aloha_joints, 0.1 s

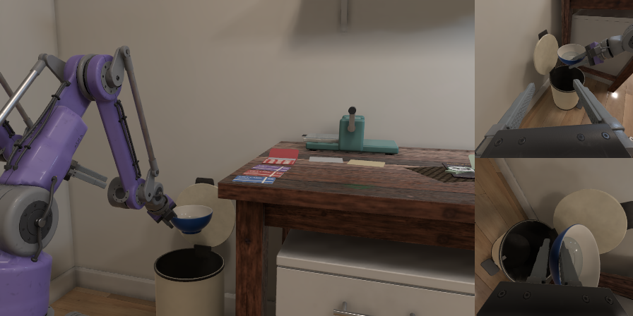R joints -2 33 143 4 27 120, 590 -140 503, 76 7 -65, 58 -53 62, 17. L joints 10 19 128 67 62 89, 532 89 639, 50 -72 -49, -82 -57 0, 80. Torso joints 31. Camera -520 -724 956, 94 30 -18, 31 -95 0
[0.181, 0.332, 2.232, 1.164, 1.085, 1.552, 1.00, -0.043, 0.572, 2.500, 0.067, 0.463, 2.095, 0.21, 0.031]

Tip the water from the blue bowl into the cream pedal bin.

[0.181, 0.332, 2.232, 1.166, 1.086, 1.551, 1.00, -0.070, 0.712, 2.596, 0.053, 0.460, 2.093, 0.00, 0.031]
